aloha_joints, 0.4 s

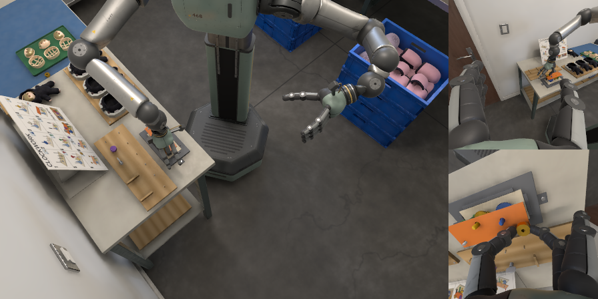R joints 76 29 -103 96 -72 -15 115, 478 -128 885, 0 -1 -100, 75 66 0, 19, tips 0 -20 144, 23 88 141, 0 17 147, -23 84 142. L joints -30 59 57 121 -62 39 145, 438 345 1270, 52 -82 -25, -86 -51 -10, 126, tips 0 76 145, 23 -74 147, 0 -74 147, -23 -74 147. Torso joints 856. Base. Camera 1005 275 2175, -41 -12 -91, -25 97 -1
[-0.527, 1.024, 0.995, 2.116, -1.087, 0.675, 2.537, 1.00, 0.000, 0.076, 0.145, 0.023, -0.074, 0.147, 0.000, -0.074, 0.147, -0.023, -0.074, 0.147, 1.325, 0.498, -1.792, 1.680, -1.262, -0.262, 2.013, 0.15, 0.000, -0.020, 0.144, 0.023, 0.088, 0.141, 0.000, 0.017, 0.147, -0.023, 0.084, 0.142, 0.856, 0.000, 0.000, 0.000]

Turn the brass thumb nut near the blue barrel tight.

[-0.527, 1.024, 0.995, 2.116, -1.087, 0.675, 2.537, 1.00, 0.000, 0.076, 0.145, 0.023, -0.074, 0.147, 0.000, -0.074, 0.147, -0.023, -0.074, 0.147, 1.325, 0.496, -1.793, 1.677, -1.263, -0.259, 2.012, 0.22, 0.000, -0.023, 0.144, 0.023, 0.089, 0.139, 0.000, 0.022, 0.146, -0.023, 0.086, 0.140, 0.856, 0.000, 0.000, 0.000]
